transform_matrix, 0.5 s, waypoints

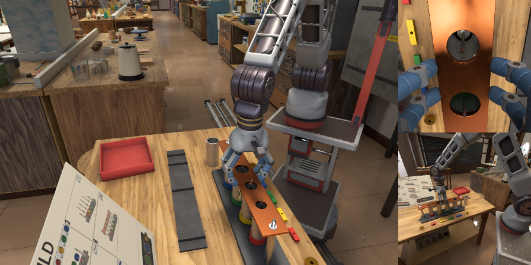R 820 -3 133, 0 0 -100, 70 -71 0, 52, tips 18 -35 146, 18 34 146, -18 34 146, -18 -35 146. Base. Camera 1343 219 572, -71 -51 -48, -57 82 -2
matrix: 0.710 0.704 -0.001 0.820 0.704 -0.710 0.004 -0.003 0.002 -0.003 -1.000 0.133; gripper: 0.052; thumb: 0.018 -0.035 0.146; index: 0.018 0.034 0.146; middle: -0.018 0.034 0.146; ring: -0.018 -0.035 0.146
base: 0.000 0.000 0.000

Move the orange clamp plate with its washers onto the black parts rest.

matrix: 0.710 0.704 0.001 0.822 0.704 -0.710 0.004 -0.005 0.003 -0.002 -1.000 0.175; gripper: 0.037; thumb: 0.018 -0.018 0.142; index: 0.018 0.011 0.140; middle: -0.018 0.011 0.140; ring: -0.018 -0.010 0.140
